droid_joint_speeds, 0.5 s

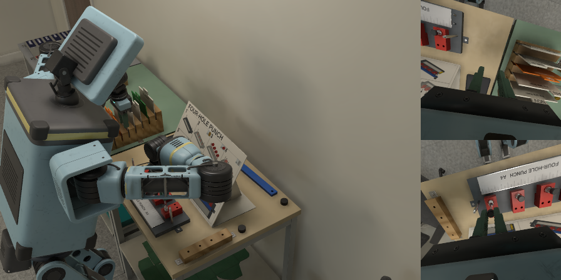R joints 109 36 -106 136 77 -80 102, 300 -124 125, 0 0 -100, 1 100 0, 15. L joints 117 72 -102 137 86 -84 64, 340 295 182, 1 0 -100, 1 100 0, 31. Torso joints 455. Base. Camera -168 -1279 1280, 40 69 -60, 85 -53 -4

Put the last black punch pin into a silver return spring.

[-0.02, 0.00, -0.02, -0.01, -0.04, 0.01, 0.00, 1.00, 0.00, 0.00, 0.00, 0.00, 0.00, 0.00, 0.00, 0.72, 0.000, 0.000, 0.000, 0.000]
